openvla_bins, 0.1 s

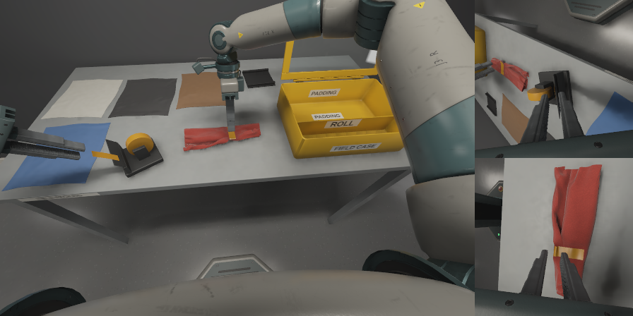R -22 -114 643, 3 76 65, -9 -64 76, 24. L -421 -18 480, 52 18 84, -65 71 25, 19. Base. Head -6 54. Camera 1386, 0 -58 -82

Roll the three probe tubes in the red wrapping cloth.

121 132 129 136 128 128 48 131 129 133 128 128 128 39 128 128 128 128 128
